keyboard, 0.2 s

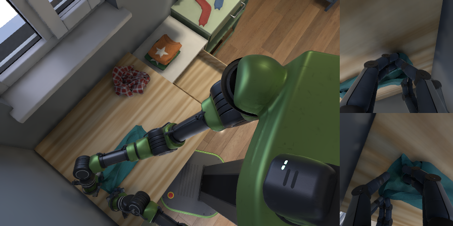R -325 1120 -40, 1 100 0, -2 0 100, 27, tips 0 -23 146, 12 21 146, -12 22 147. L -240 1126 -87, -35 91 24, -89 -24 -39, 0, tips 0 5 146, 12 -5 148, -12 -6 147. Base. Camera 1918, 3 96 28, 100 -3 0

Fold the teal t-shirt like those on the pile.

R> r7 w1 thumb 0 -2 0 index 0 2 0 middle 0 2 0
